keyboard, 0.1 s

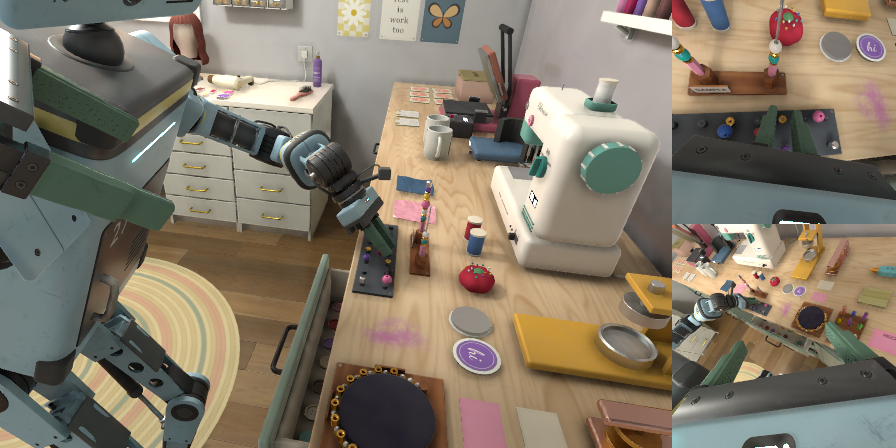R -140 119 281, 62 62 48, 50 17 -85, 110. L 129 478 735, 62 74 -27, -40 0 -92, 20. Base. Camera 529, 2 50 86, 100 -4 0

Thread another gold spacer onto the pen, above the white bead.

L> d1 f2
